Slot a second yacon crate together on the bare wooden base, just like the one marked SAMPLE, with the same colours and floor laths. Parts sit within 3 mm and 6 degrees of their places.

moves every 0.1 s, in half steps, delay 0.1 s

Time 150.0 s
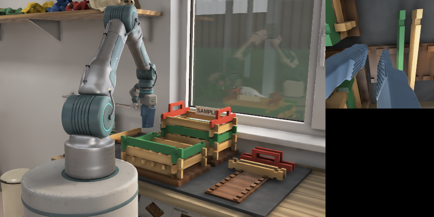C510 R483600660499600499442501581020e463483582

R500536584504466500500
R500538576502468500500
R503538564502474500500
R502534550502480500500
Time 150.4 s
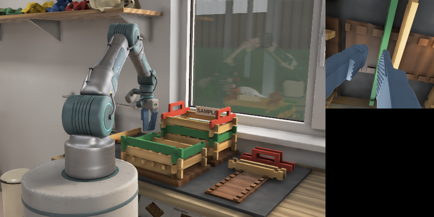C510 R483608676499600499425500566020e464499594

R501530528502488500500
R500524508
R500512498
hold
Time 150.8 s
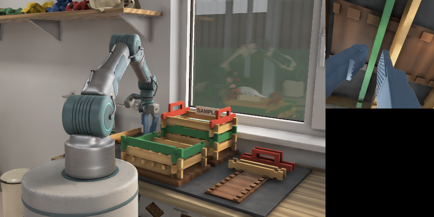C510 R483614680499600499421500562020e464504598

R500496498502500500500
hold
R500498498
R500508498
R500522498502500502500
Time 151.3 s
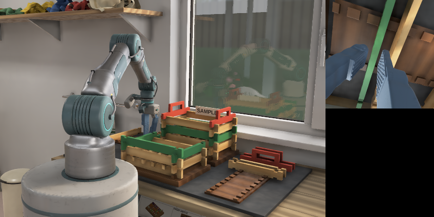C510 R483614680499600500421499562020e465505598

R498536498
R500544496
R500534496
R502518496
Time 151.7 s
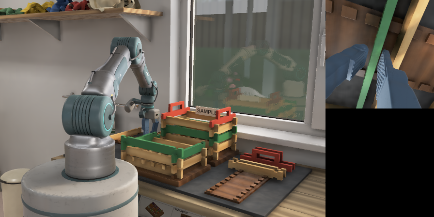C510 R483622680498600500421498562020e466509600

hold
hold
R500496496
R500496496500500500480
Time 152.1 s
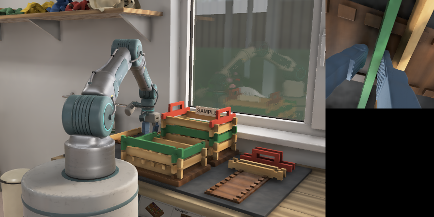C510 R483624680498600501421498562020e466509600

hold
hold
hold
hold
hold
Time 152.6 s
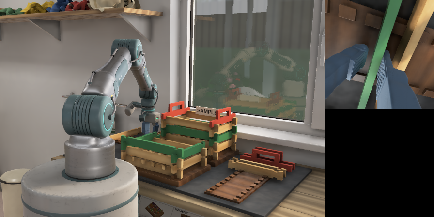C510 R483624680498600500421498562013e466509600

hold
hold
hold
hold
R498462498
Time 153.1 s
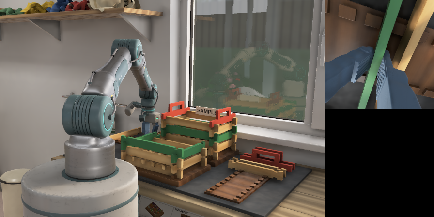C510 R483624680498600500421498562011e466509600

R496428494500502500500
R481412481500508500500
R464426462500516500500
R446436447500524500500
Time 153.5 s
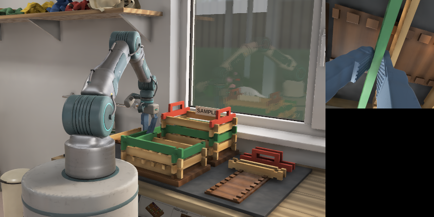C510 R480610677498600501425498566011e463498594

R439444435498530500500
R433452425498534500500
R434458419498536500500
R440462415498538500500
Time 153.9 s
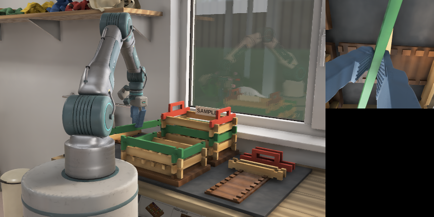C510 R467600662499600501443498582011e456482583

R448466411498538500500
R462470408498538500500
R476472409498538500500
R498472410498538502500
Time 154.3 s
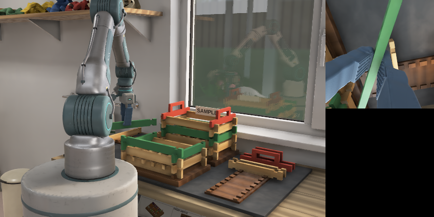C510 R459594644500600501468499595011e451470569

R516474415498540502500
R540476420498540500500
R555480429498538500500
R573482437498538500500
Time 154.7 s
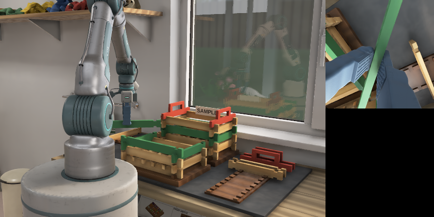C510 R465589628499600501496499600011e453463556

R585482444498538498500
R594486452498538498500
R602490461498538498500
R608494469498538498500
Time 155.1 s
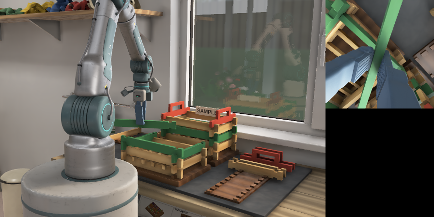C510 R484587619499600501523499597011e459460550

R611498477498538498500
R611504483500540498500
R607508489500538498500
R592514492500536498500
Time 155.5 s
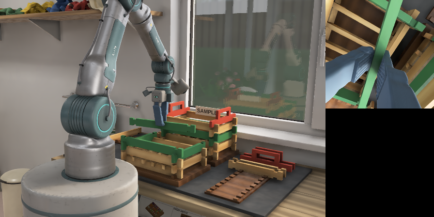C510 R506588615499600501549500587011e469463551

R574518495500530498500
R542522496500518498500
R516522499
R502514498
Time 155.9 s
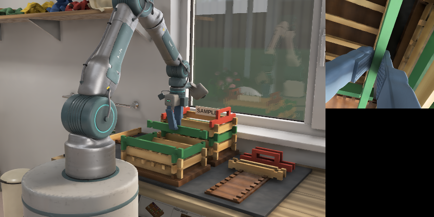C510 R516593615499600501561500579011e475466554

R500504498500500498500
hold
R498498498
hold
R498508498
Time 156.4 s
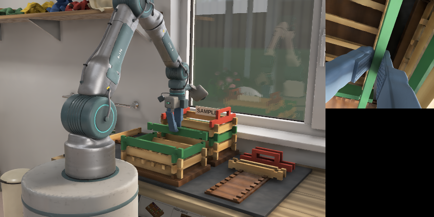C510 R516594615500600500562499579011e475467555

R500516498
R500522498
R500520498
R498516498
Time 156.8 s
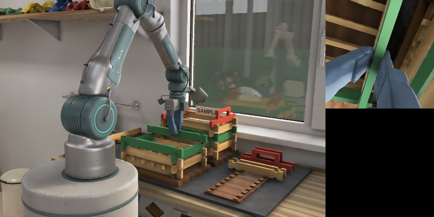C510 R516598615500600500562500579011e477468557

R498512498
R500506498
hold
hold
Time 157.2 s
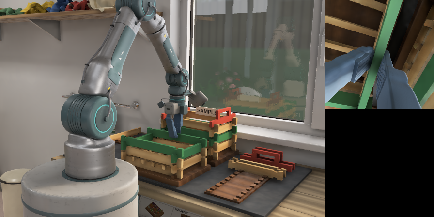C510 R516600615500600500561500579011e477469558

R500500496
R502500496
hold
R502500496500500500510
R502498496500500500509
R502498498
hold
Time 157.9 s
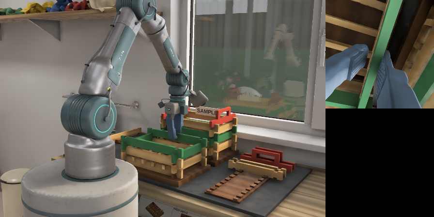C510 R517600615500600500562500579020e477469558

hold
hold
hold
hold
R500468498
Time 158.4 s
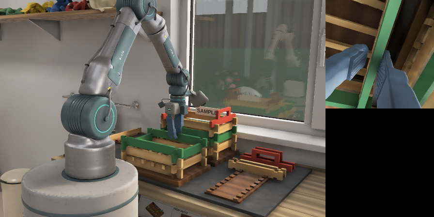C510 R517600615500600500562500579020e477469558

R502440496
R519434485
R537452474
R560470465
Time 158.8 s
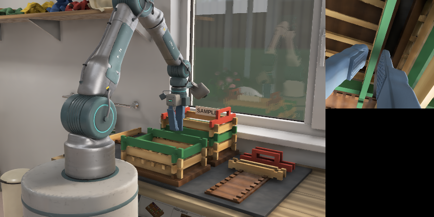C510 R520589613500600500561500579020e476465552

R572480459
R580490452
R586498450
R593508448
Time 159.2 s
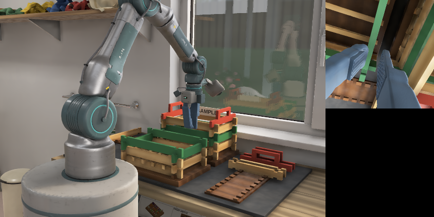C510 R537587604499600501561500579020e482466549

R594516450
R596524452
R596530456
R596534458
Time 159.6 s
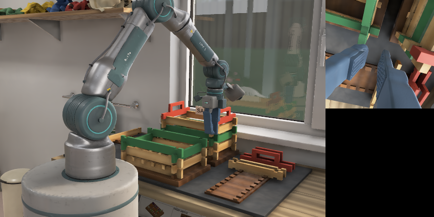C510 R557592595499600501561500579020e495472548

R596538460
R594540464
R592544468
R585544472
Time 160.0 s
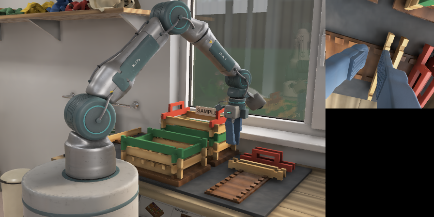C510 R576601588499600501561500579020e508482547

R579546474
R567544479
R551540484
R526532493
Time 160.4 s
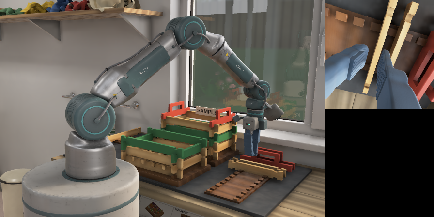C510 R591610583499600501561500579020e519494547

R508526496
R498514500
hold
hold
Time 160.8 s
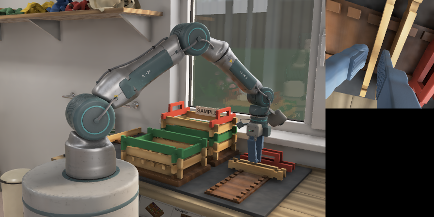C510 R592614583499600501562500579020e521496548

hold
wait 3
R496498502
hold
hold
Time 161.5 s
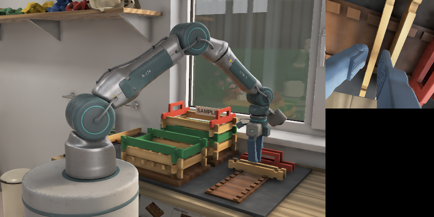C510 R592614583500600501561500579020e521496548

R498496500
hold
R498504500500502500500
R498516498
R498530498
R498540498
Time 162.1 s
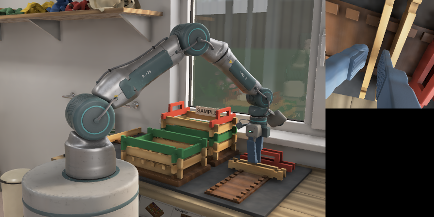C510 R592616583500600500562500578020e521497548

R498540498
R496526498
R496510498
R496502498
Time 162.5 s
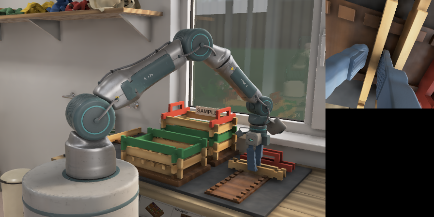C510 R592623583500600500562500578020e523501549

hold
hold
R498496500500500500480
hold
hold
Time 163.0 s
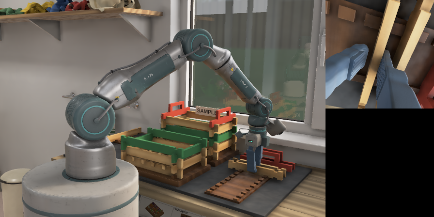C510 R592624583500600500562500578020e523501549

hold
hold
R498498500
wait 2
R498464500
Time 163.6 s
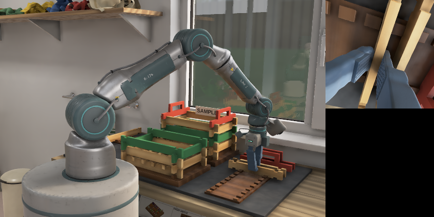C510 R592624583500600500562500578011e523501549

R496430500500500500500
R490412498500492500500
R480420497500484500500
R472428499500478500500
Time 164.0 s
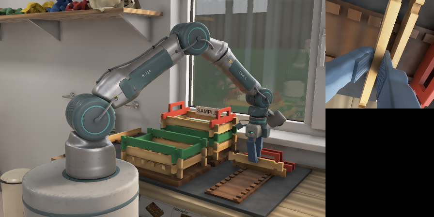C510 R591611582500600501559500581011e518492547

R464434498500472502500
R456442498500466502500
R450448498500464500500
R446452497498464500500
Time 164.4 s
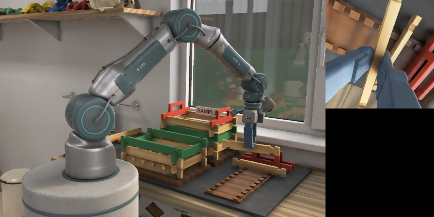C510 R583599582500600501541499591011e510482544

R442456497498462502500
R440462497500462502500
R436466495500462502500
R434468495500462502500
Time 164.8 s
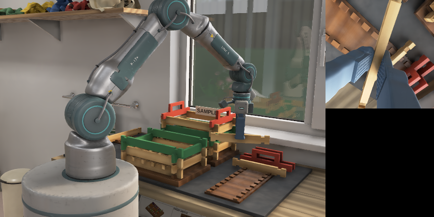C510 R572590582500600500514500599011e500473542

R432472497500462502500
R432476497500462500500
R430480497500462500500
R428482495500462502500
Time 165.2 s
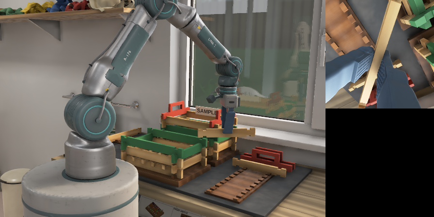C510 R558585581500600500486500599011e489466539

R428484495500462502500
R430488495500462502500
R430492495500462502500
R432496497500462502500
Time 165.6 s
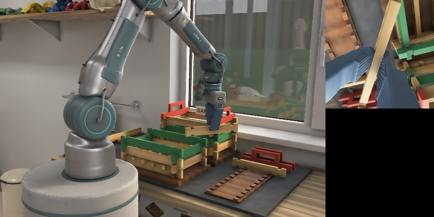C510 R545583580500600500463500593011e482462536

R436498497500462502500
R442502497500462502500
R448506496500460500500
R456510496500460500500
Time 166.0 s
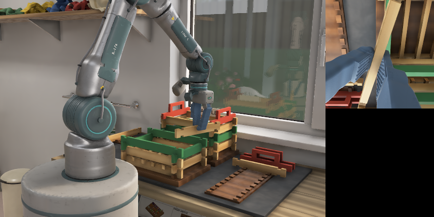C510 R531583580499600500436499577011e473458533

R464514496500464502500
R480520497500478502500
R492522498
R498514498
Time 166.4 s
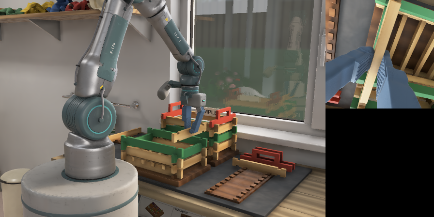C510 R525587579499600500421499561011e473458534

hold
hold
hold
hold
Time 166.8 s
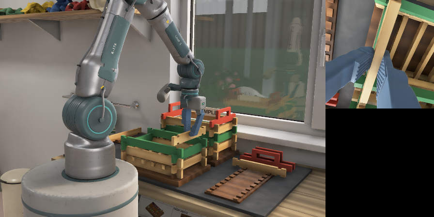C510 R525588579499600500421499562011e473458534

R500498498
hold
R500498498
R500498498
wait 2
R498506498
R498516498
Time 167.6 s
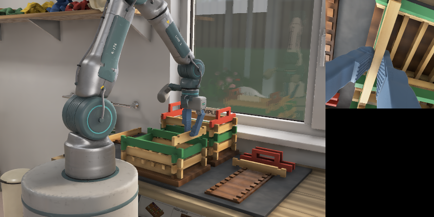C510 R526589579499600500421499562011e473458535

R498522498
R500520500
R498516498502500500500
R498512498
